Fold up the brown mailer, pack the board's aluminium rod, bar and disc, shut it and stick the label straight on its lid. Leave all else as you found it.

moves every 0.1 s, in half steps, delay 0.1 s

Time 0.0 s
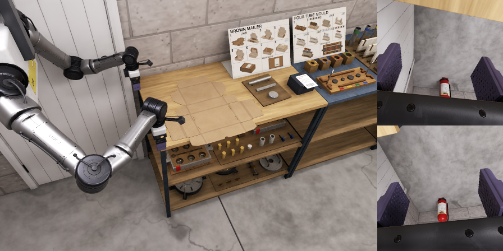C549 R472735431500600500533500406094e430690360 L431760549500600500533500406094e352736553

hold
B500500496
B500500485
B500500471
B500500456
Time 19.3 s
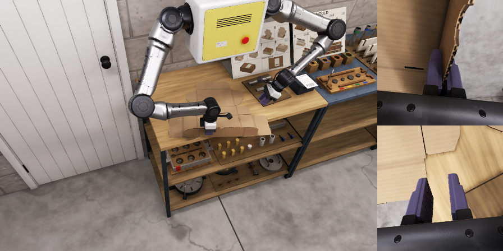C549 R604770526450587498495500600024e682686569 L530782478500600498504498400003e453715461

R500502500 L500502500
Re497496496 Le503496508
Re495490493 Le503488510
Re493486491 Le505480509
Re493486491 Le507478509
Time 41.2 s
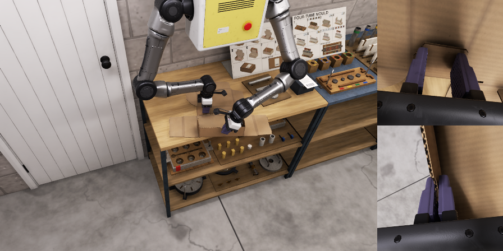C549 R550780479461592499496499600003e632714525 L528784525500600499505499400038e451723501

L457496498500500500540
L461504497500500500538
L476504499
hold
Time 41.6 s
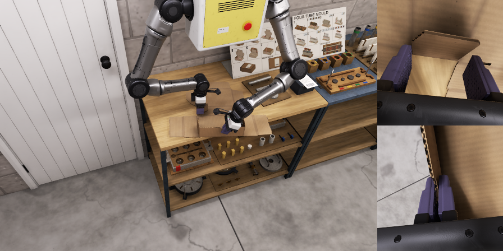C549 R550780479461592499496499600003e632714525 L519783524500600499504499400074e443719500

L500500500
hold
hold
hold
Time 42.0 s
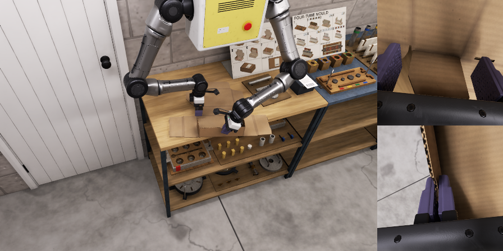C549 R550780479461592499496499600003e632714525 L518783524500600499504499400094e442719500

hold
hold
L493500491e490496501
L487498480
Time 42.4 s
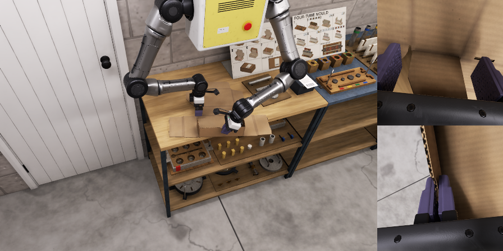C549 R550780479461592499496499600003e632714525 L518783524500600499504499400094e442719500

L489488477
L497476480
L500472482
L501474480
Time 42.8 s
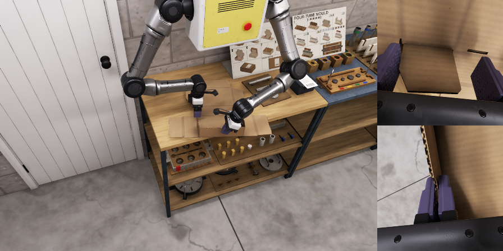C549 R550780479461592498495500600003e632714525 L516780521500600500504500400094e440717498

L501476476
L502478473
L502480469
L502484467
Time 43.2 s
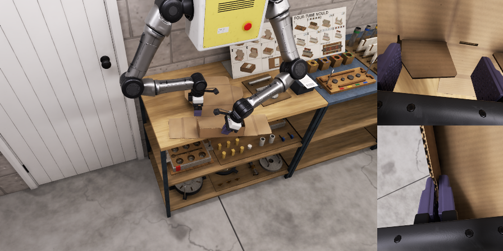C549 R550780478461592497494501600003e632715526 L516775517500600500505500400094e439715495

L501492476
hold
hold
L502496484496500501496
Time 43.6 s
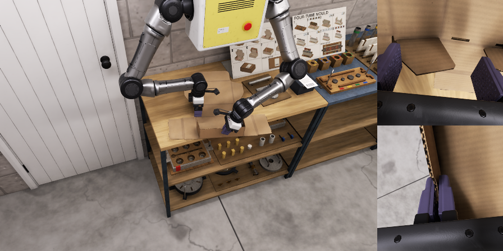C549 R550780478461592496493501600003e632715526 L516772513500600501505501400094e438714492

L501492476496500501484
L502490469
L502492469498500498474
L502494467
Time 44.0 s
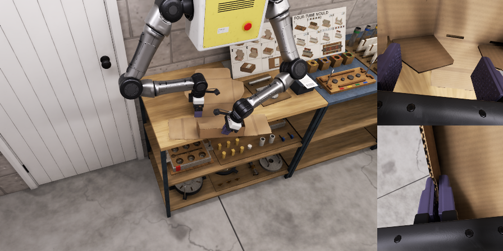C549 R550780478461592496493501600003e632715526 L516770511499600501505501400092e438713490

L500498468
L500504468
L500508470
L502512471
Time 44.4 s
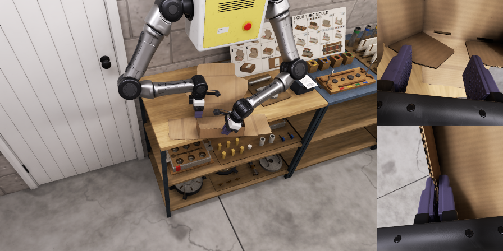C549 R550780478461592497493501600003e632715526 L517769505500600501505501400069e437711487

L500514474
L501518476
L499520480
L500522486
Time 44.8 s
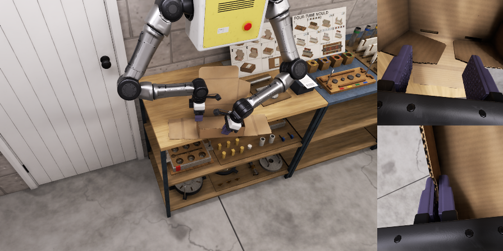C549 R550780478461592497493501600003e632715526 L517770499500600501505501400068e438709485

L503522492
L506522499
L510522503
L509522505496502501500
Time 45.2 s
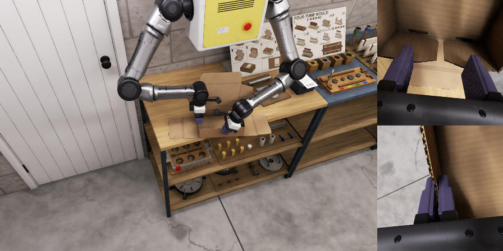C549 R550780479461592498494499600003e632715525 L517772496500600501505501400065e439709484

L505522503
hold
hold
hold
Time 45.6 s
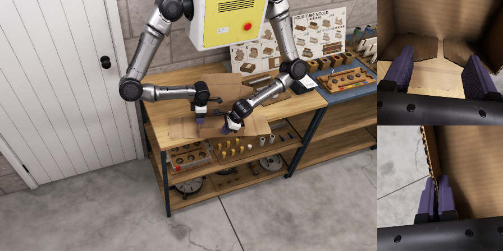C549 R550780479461592498494500600003e632715526 L519772496500600500505500400065e440710484

R502500502500500500500
hold
hold
hold
R502500502500500500500
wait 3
R500500502500500500515
hold
hold
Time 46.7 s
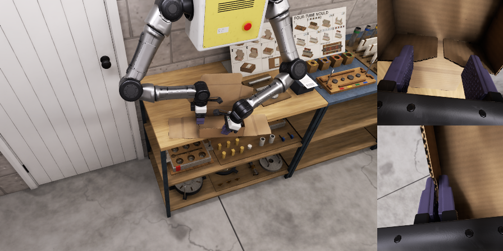C549 R550780479461592499494499600003e632715525 L519772496500600500505500400065e440710484

hold
R502500502 L499522506
hold
R504492501500502500500
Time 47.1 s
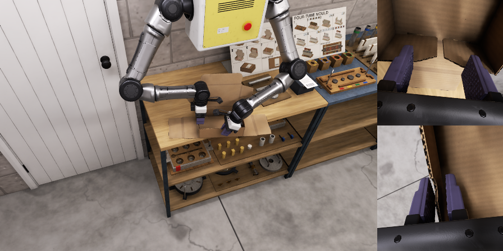C549 R550780479461592498494499600018e632715525 L519772496500600499505499400066e440710484

R508464503498502500500
R519438504498500500482
R542430510500498500500
R567438519500498502500
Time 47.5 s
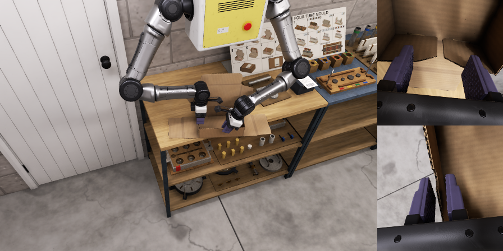C549 R551773479461592498494500600018e636712525 L519772496500600499505499400066e440710484

R595458531e585464549
R614476539499502504500e592458566
R623494542494512503500e592448570
R625506544488526502500e584440567
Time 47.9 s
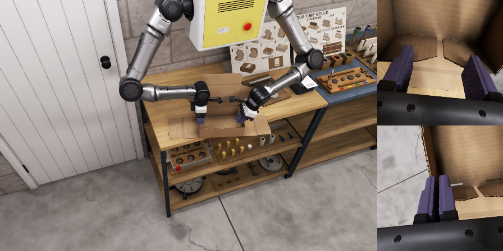C549 R570763484459591497494501600000e653704534 L519772496500600499504499400066e440710484

R625514544482540502500e575436564
R623522544478548503500e565438560 L499522506500500500506
R619532544478548503500e550446556 L497518506
R611542547478544503500e537456551 L497516506
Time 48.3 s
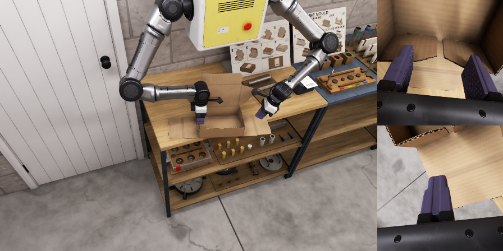C549 R597766493457590497520514597000e670691548 L519772496500600499505499400066e440710484

R600560549480540503500e522474543 L497518506
R581576545482536502500e504498530
R548584530484528504500
R520582513488522504500
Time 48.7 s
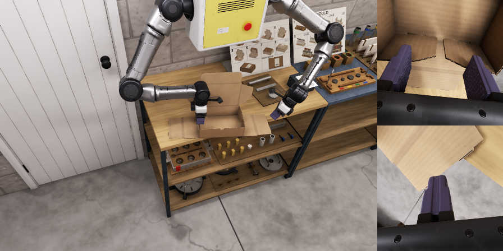C549 R618778503454588497547528584000e675686557 L519771496500600499505499400070e440710484

R500574502491516505500
R490560499495510505500
R476534499
R464506499
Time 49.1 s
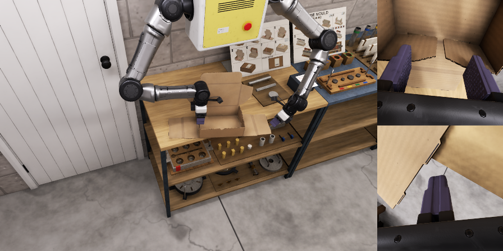C549 R619794504449586497556535575000e669694555 L519771496500600499505499400070e440710484

R472474500498500498500
R486452500498500498510
R488444502500500500506
R482444500500502502509
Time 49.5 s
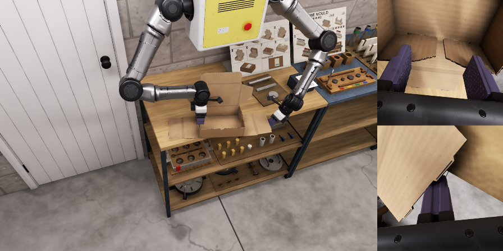C549 R614790504450587496556536575000e670693554 L519771496500600499505499400070e440710484

R476444499498506500500
R471444496496508501513
R467448498494512499500
R465450497492516497528e506490501
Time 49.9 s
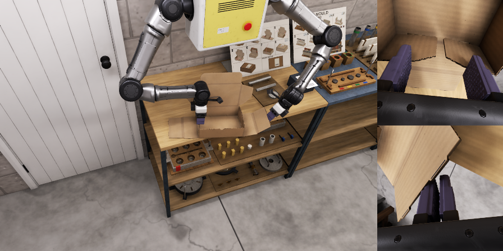C549 R610778503450586497559537572010e673687555 L519771496500600499504499400070e440710484

R461454497489520495500
R459458497487526492517
R455464494484534488500
R453472492483540482506
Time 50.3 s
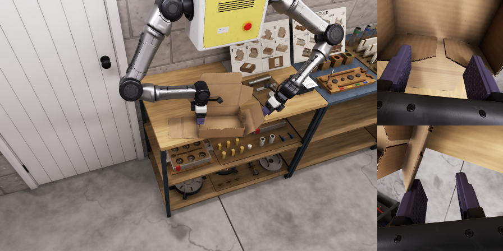C549 R602768503453588497570540559045e674686554 L519772496500600500504499400070e440710484

R449482495483546478500
R447492495483548476500
R446498491485542476500
R446502491491534477500e458534445
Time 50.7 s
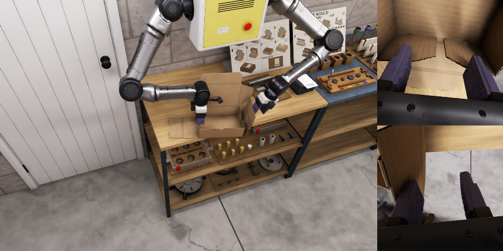C549 R592763501466594498590533528051e670689544 L519772496500600499505499400070e440710484

R446508491495526476500
R447512493497516476494
R447518495500508474500
R451524499502502471487
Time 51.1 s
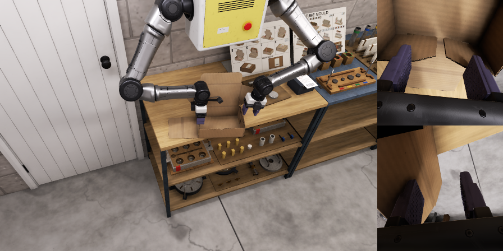C549 R581764498482598498598518507050e660696532 L519772496500600499505499400070e440710484

R458532500501500478500
R466542501502500486500
R482554500e463530497
R494560503
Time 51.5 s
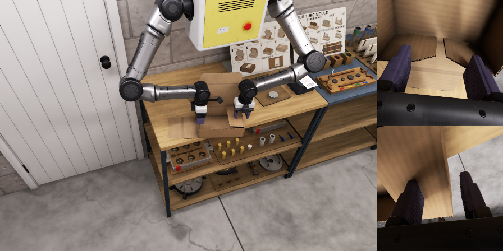C549 R572771498499600500600501506050e647703523 L519772496500600499505499400070e440710484

R503560504500498500500
R505552503500498500471
R506530503
R503512504
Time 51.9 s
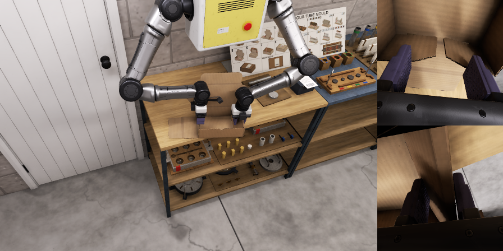C549 R572782498500600500600500507031e644707524 L519772496500600499505499400070e440710484

R501506504
R503504504
R503502504
R505500503502498498500
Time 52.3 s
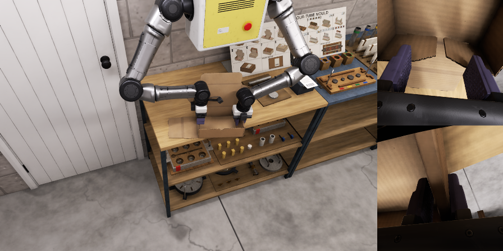C549 R573782498498600499600502506023e645707525 L519772496500600499505499400070e440710484

R505498503
R506496503
R506496503
R508496503
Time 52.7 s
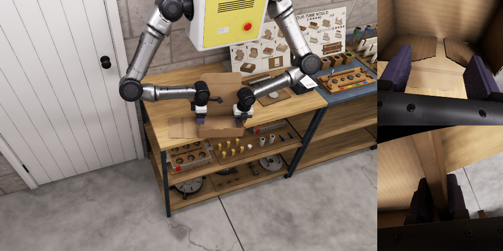C549 R573782498498600499600502506019e645706525 L519772496500600499505499400070e440710484

hold
R506502503
R506508503
R506512503
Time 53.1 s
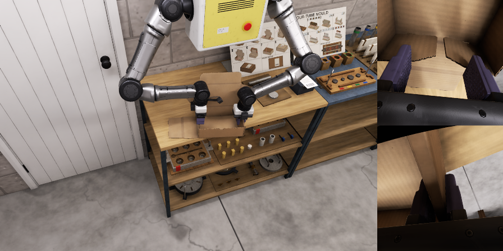C549 R573781498498600499600502506016e646706525 L519771496500600499505499400070e440710484

R505516503
R505518503
R505524503
R505530503
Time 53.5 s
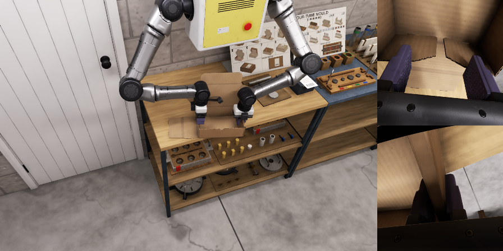C549 R573782498498600499600502506016e646706525 L519772496500600499505499400070e440710484

hold
hold
R505526503
R505514503e495510509
R503504504499498496515
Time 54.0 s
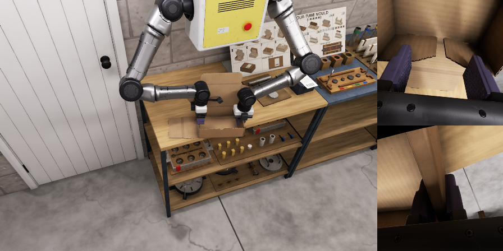C549 R573782498498600500600502506016e645706525 L519772496500600499505499400070e440710484

R503500504
hold
R500500502
hold
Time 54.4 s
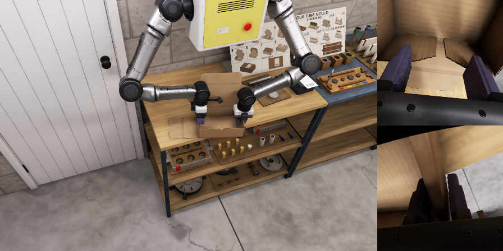C549 R574782498499600499600501506027e645706525 L519772496500600499505499400070e440710484

hold
R500502502
R500506502501498494500
R502508502502498488500
